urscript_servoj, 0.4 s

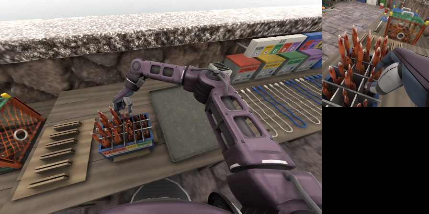R joints 89 5 -92 71 135 -72 -31, 401 146 145, -50 -8 -86, -16 99 0, 14, tips 12 20 105, 12 56 105, 5 37 57, -9 35 51, -18 34 46. Torso joints 631. Base. Head -1 50. Camera 129 -3 515, 64 -2 -77, -3 -100 0
servoj([1.5603, 0.0862, -1.6129, 1.2359, 2.3510, -1.2535, -0.5473])
rq_move(211)
set_thumb([0.012, 0.020, 0.105])
set_index([0.012, 0.056, 0.105])
set_middle([0.005, 0.037, 0.057])
set_ring([-0.009, 0.035, 0.051])
set_little([-0.018, 0.034, 0.046])
set_torso([0.631])
set_base([0.000, 0.000, 0.0000])
set_head([-0.0258, 0.8723])

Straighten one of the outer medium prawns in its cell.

servoj([1.5796, 0.1711, -1.6263, 1.3780, 2.3156, -1.1024, -0.3850])
rq_move(255)
set_thumb([0.013, 0.026, 0.104])
set_index([0.013, 0.050, 0.104])
set_ring([-0.009, 0.035, 0.050])
set_base([0.000, 0.000, 0.0003])
